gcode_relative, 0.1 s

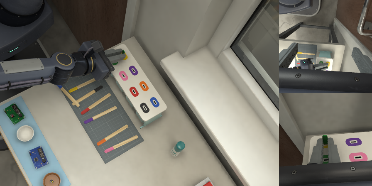R 400 320 102, 0 88 -47, 100 0 0, 9. L 203 305 299, 0 0 -100, 0 100 0, 110. Camera 830 -32 1171, -25 29 -92, 53 84 12

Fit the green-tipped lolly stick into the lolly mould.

T1 G91 G1 X0.0 Y0.0 Z0.0 A0.0 B0.0 C0.0 S21.7
